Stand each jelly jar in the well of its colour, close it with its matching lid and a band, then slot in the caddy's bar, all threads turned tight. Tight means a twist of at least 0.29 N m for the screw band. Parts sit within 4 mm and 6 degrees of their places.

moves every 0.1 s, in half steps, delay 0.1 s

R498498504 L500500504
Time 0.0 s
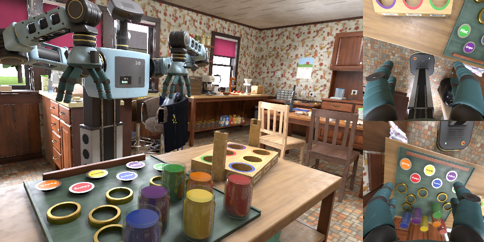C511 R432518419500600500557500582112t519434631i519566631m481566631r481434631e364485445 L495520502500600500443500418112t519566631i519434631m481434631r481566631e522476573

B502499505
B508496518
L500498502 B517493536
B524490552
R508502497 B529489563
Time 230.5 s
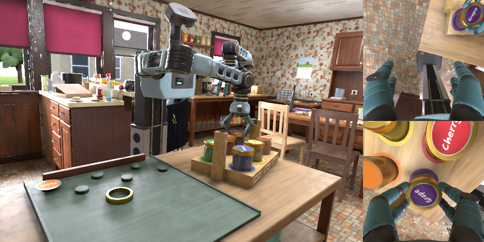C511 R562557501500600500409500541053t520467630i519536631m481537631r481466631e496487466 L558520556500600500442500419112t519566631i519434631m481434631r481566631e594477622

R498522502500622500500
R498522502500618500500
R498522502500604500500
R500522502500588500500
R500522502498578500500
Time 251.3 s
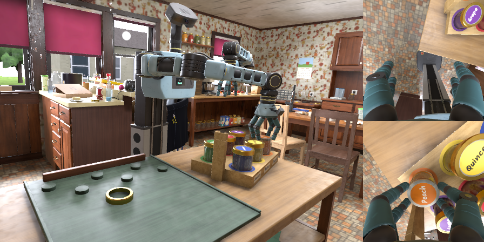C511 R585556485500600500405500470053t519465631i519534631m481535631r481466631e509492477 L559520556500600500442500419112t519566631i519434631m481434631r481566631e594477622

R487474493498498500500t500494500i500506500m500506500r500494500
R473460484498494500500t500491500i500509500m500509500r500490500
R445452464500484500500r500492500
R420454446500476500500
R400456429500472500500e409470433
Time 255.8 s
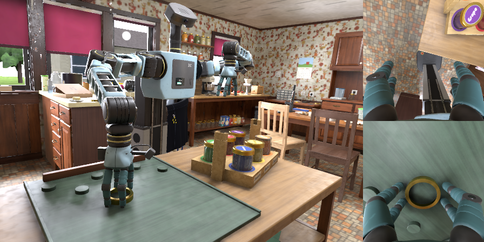C511 R461578396501600500501500400072t519456631i519544631m481544631r481456631e429496461 L558520555500600500442500419112t519566631i519434631m481434631r481566631e594477622

R500498504
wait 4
R500498504
R502498504
hold
R500496504
hold
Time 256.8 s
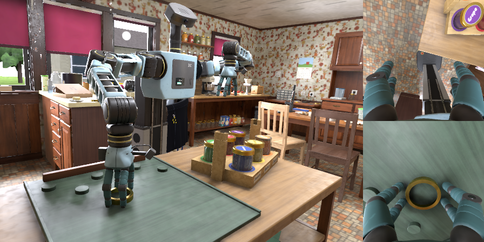C511 R462578397500600500501500400072t519456631i519544631m481544631r481456631e429496461 L558520555500600500442500419112t519566631i519434631m481434631r481566631e594477622

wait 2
R500498502500498500500t500511500i500489500m500489500r500511500
R500498502500496500500t500505500i500493500m500494500r500506500
Ri500496500m500497500r500503500
R500498504498494500500t499500500i500495500r500505500
R500498504498494500500t500506499i500492499m500492499r500508499
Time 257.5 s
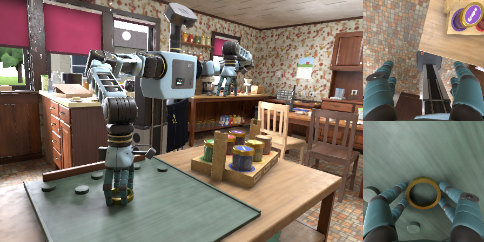C511 R462578397500600500503500400061t519461631i519538631m481539631r481461631e429496461 L558520555500600500442500419112t519566631i519434631m481434631r481566631e594477622

R500494504500494500500t500513498i500482497m500481497r500518497
R509480511500494500500t500518497i500474494m500472494r500526494
R524462520500490500500i500474494m500474495r500526495
R547442537500484500500
R568430553500478500500r500525495
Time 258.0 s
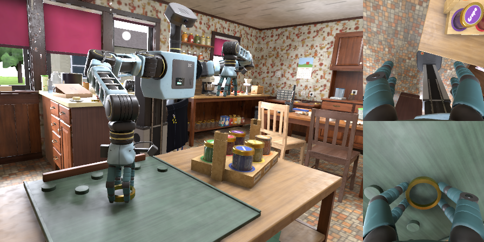C511 R463575398500600500508500400054t519465630i519535631m481536631r481464631e428495462 L558520555500600500442500419112t519566631i519434631m481434631r481566631e594477622

R583422564500474500500
R589418567500472500500
R592418569500472500500
R592418569502472500500
R592418569502472500500
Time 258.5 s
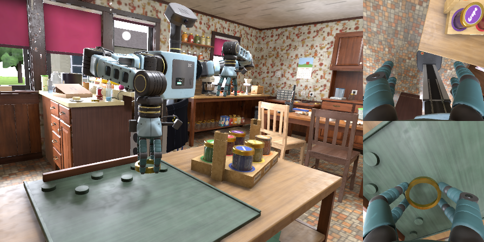C511 R482558411500600499528499404054t519465630i519535631m481536631r481464631e426492463 L558520555500600500442500419112t519566631i519434631m481434631r481566631e594477622

R592418569502472500500
R594420571502472500500
R596424573502470500500
R600438575500468500500e562484477 Le500500500
R604456578500466500500
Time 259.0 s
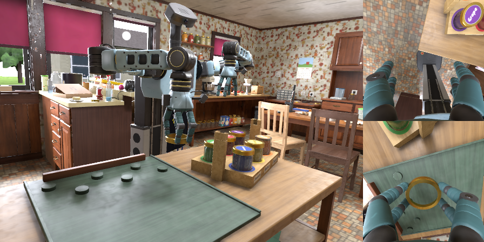C511 R500542424500600500546500411054t519465630i519535631m481536631r481464631e432491460 L558520555500600500442500419112t519566631i519434631m481434631r481566631e594477622

R609472582500466500500
R611484584502466500500
R611492586502466500500
R611498584500466498500
R611504584500466498500
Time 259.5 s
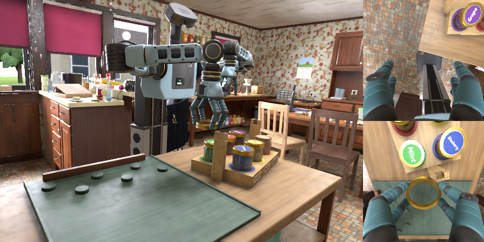C511 R526536443499600500568500427054t519465630i519535631m481536631r481464631e453488455 L558520555500600500442500419112t519566631i519434631m481434631r481566631e594477622

R611508584500466498500e609492504
R611516584500464500500
R609520582500464498500
R609524582500466498500
R609526582502466498500
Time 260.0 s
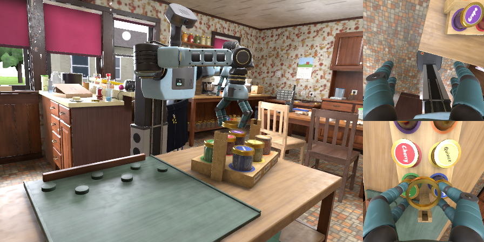C511 R551539460499600500585500447054t519465630i519535631m481536631r481464631e477488457 L558520555500600500442500419112t519566631i519434631m481434631r481566631e594477622

R609526582500466498500
R609526582500466498500
R606526580500466498500
R602524576500468498500
R585524564500474498500
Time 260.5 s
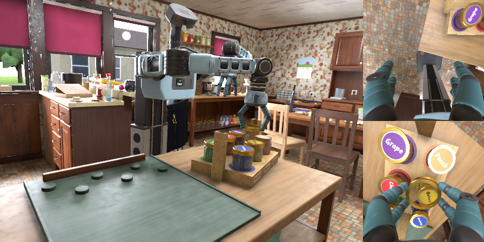C511 R574545478499600500596501470054t519465630i519535631m481536631r481464631e501490469 L559520556500600500442500419112t519566631i519434631m481434631r481566631e594477622

R564524549500480496500
R536518527500488496500
hold
hold
hold
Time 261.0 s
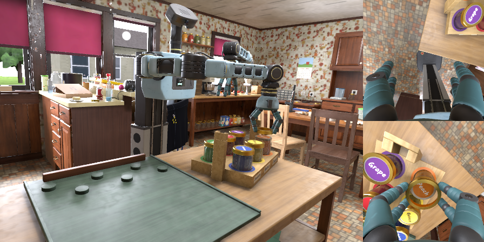C511 R585549486500600500598500482054t519465630i519535631m481536631r481464631e509492477 L559520556500600500442500419112t519566631i519434631m481434631r481566631e594477622

hold
hold
hold
hold
R496500498
hold
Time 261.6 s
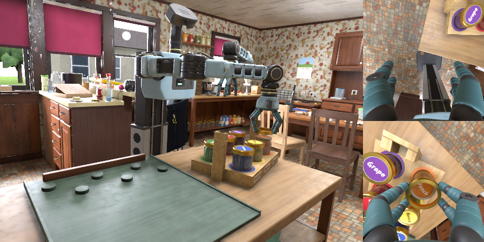C511 R585549485500600500598500482054t519465630i519535631m481536631r481464631e509492476 L559520556500600500442500419112t519566631i519434631m481434631r481566631e594477622

hold
hold
R498502496512500501500
R497508492522500502500
R497512490522500502500
R498514494514500501500
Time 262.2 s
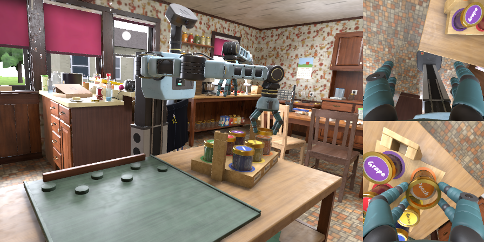C511 R585550485499600508598502482054t519465630i519535631m481536631r481464631e509494477 L559520556500600500442500419112t519566631i519434631m481434631r481566631e594477622

R498514498
R496512502502500500500
R496506506
R495502512
R495502512492500499500
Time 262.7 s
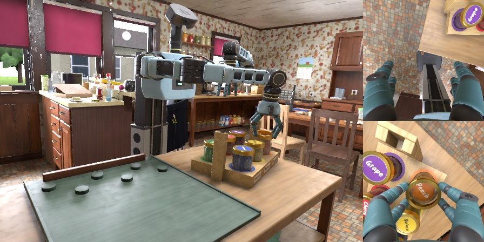C511 R585553484499599512598503482054t519465630i519535631m481536631r481464631e509495477 L559520556500600500442500419112t519566631i519434631m481434631r481566631e594477622

R497506510486500499500
R496508504482500497500
R498508502482500497500
R498508500i501474494m501475495r501525495
R498508498i501474494m501475495r501525495
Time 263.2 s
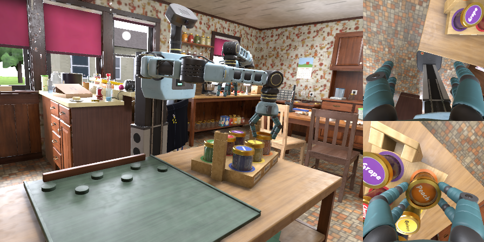C511 R585554486500600502598500482054t519465630i519535631m481536631r481464631e509495476 L559520556500600500442500419112t519566631i519434631m481434631r481566631e594477622

R496508498498500500500i501474494m501475495r501525495
Ri501475494m501475495r501525495
Ri501475494m501475495r501525495
Ri501475494m501475495r501525495
Ri501475494m501475495r501525495
R498500500500504500500i501475494m501475495r501525495
R498502500500522500500i501475494m501475495r501525495
